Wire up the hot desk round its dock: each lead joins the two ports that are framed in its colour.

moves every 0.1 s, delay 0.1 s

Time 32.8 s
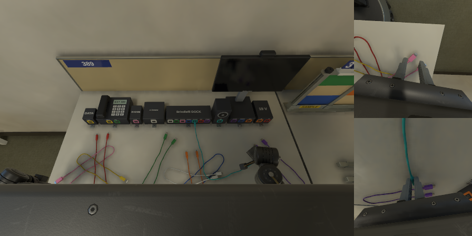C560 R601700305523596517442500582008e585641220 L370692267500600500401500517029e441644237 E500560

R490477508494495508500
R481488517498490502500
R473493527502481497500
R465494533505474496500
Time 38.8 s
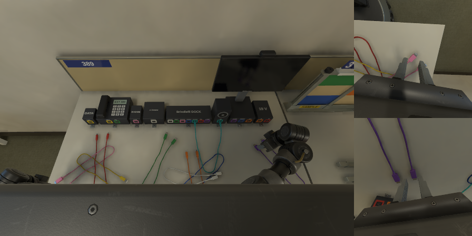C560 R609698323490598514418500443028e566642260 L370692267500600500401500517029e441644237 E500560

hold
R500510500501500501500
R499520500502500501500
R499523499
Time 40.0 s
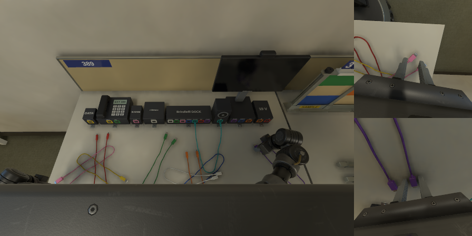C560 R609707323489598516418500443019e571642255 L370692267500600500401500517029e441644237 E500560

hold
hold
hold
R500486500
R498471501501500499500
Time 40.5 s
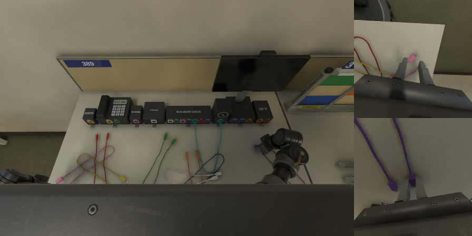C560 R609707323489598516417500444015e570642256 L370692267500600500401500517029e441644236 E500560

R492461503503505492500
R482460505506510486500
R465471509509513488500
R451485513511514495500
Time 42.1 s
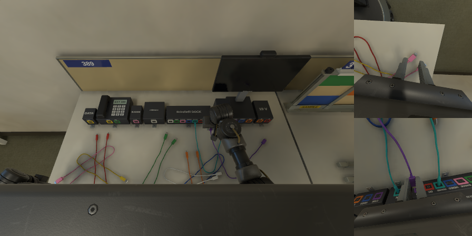C560 R545696347499598518400500498015e565640263 L371692267500600500401500517029e442644236 E500560

R499510507
hold
hold
hold
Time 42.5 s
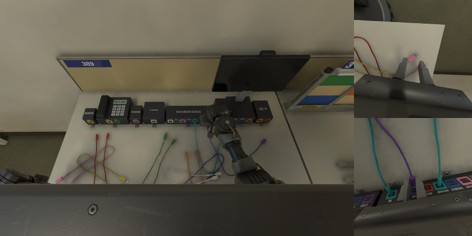C560 R544700350499598518400499498015e564640265 L370692267500600500401500517029e441644236 E500560

R501501502500500499500
R502501504501501499500
R501501505
R500500505
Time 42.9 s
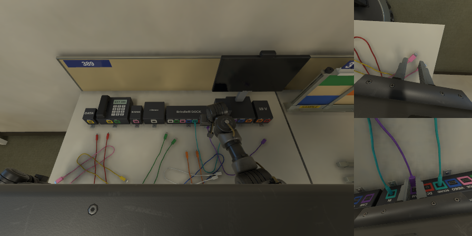C560 R544700351500598519400500498015e565640266 L370692267500600500401500517029e441644236 E500560

R499499507
R500499509
R500500511
R500500514
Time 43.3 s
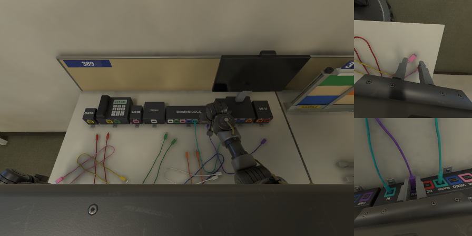C560 R544700354500598518400500498015e564639270 L370692268500600500401500517029e441644237 E500560

R500500516
R500500518
R500500515
hold
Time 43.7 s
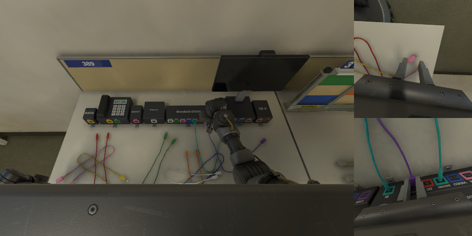C560 R544700357500599516400501498015e563638274 L370692268500600500401500517029e441644238 E500560

R501500509
R501500504
R501500500
R500500498
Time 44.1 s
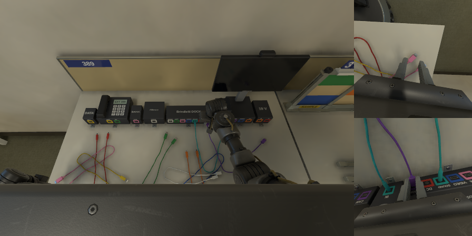C560 R544700355500598518400500499015e564638270 L370692267500600500401500517029e441644237 E500560

R500500498
R500500498
hold
hold
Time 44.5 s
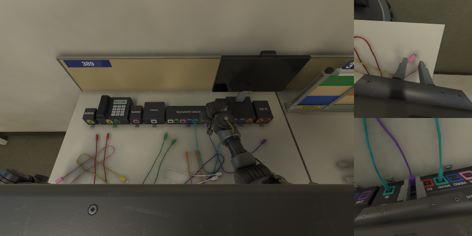C560 R544700355500598519400500499015e564638269 L370692267500600500401500517029e441644236 E500560

R500500498499500500510
R500500498499500500508
hold
hold
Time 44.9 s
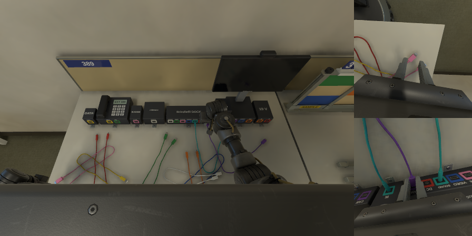C560 R544700355500598519400500499023e564638269 L370692267500600500401500517029e441644236 E500560

R501493497500500500505
R503482493
R513477484500504500500
R528480472500509500500
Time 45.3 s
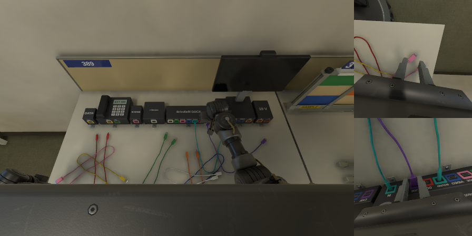C560 R545695352500598519400500499028e566640265 L370692267500600500401500517029e441644236 E500560

R542486467500514500500
R554492471499518500500
R559497480499521500500
R562500487499522500500
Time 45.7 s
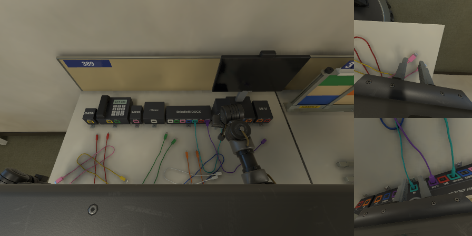C560 R564690341504598518402500520028e572643254 L370692268500600500401500517029e441644237 E500560

R562500490499523500500
R563500490499523500500
R563501490500523499500
R564502490500522499500
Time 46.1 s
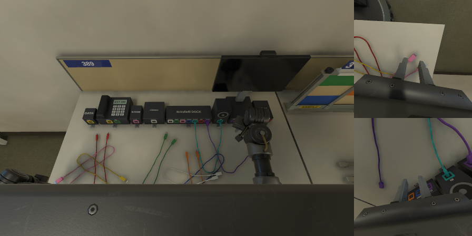C560 R589690337509598515414500551028e577643251 L370692267500600500401500517029e441644236 E500560

R559506491499519500500
R553514492499515500500
R543518494500511499500
R530516495500507499500
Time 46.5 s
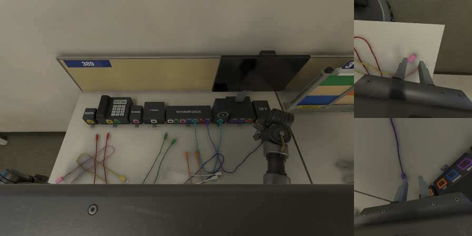C560 R613694333512599512430500571028e581642254 L370692267500600500401500517029e441644236 E500560

R517511497
hold
hold
hold
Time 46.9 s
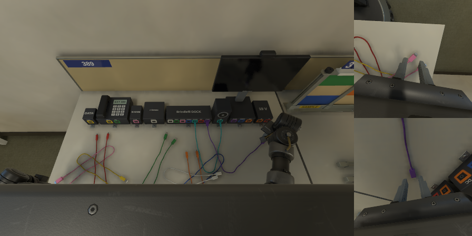C560 R620698332513599511433500574028e581642255 L370692267500600500401500517029e441644237 E500560

hold
R500511500501501500500
R500521499
R499523499500501500500
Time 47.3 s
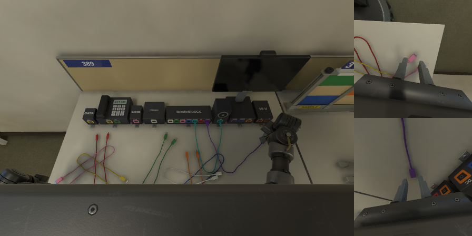C560 R620701332513598512433500575028e580642255 L370692267500600500401500517029e441644237 E500560

R500518500
R500511500
hold
hold
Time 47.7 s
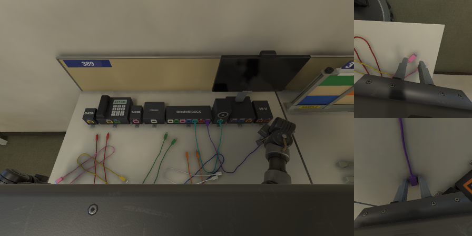C560 R620708332513598511434500575028e580641256 L370692267500600500401500517029e441644236 E500560

R500500500500500500472
hold
hold
hold
hold
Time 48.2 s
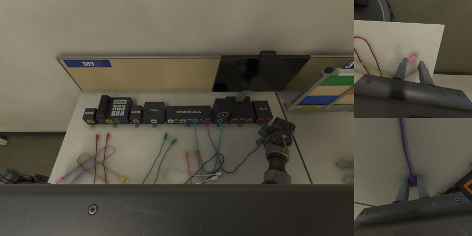C560 R620708332513598512434500575015e580641256 L370692267500600500401500517029e441644236 E500560

hold
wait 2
R500487500
R499472500500499500500
R494461501500491501500
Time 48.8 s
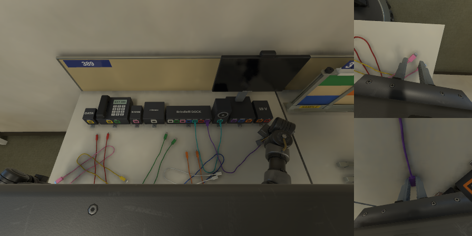C560 R620704332513598512434500575015e580642255 L370692267500600500401500517029e441644236 E500560

R486460503500482501500
R470471507499474501500
R455485511498468501500
R446495514499464501500
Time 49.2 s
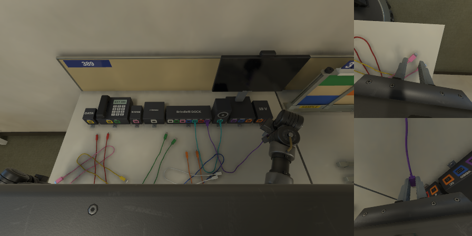C560 R611690334509599514415500553015e576642255 L370692267500600500401500517029e441644237 E500560

R446500514499464501500
R450504516499469500500
R456509520499475500500
R469515525500485501500
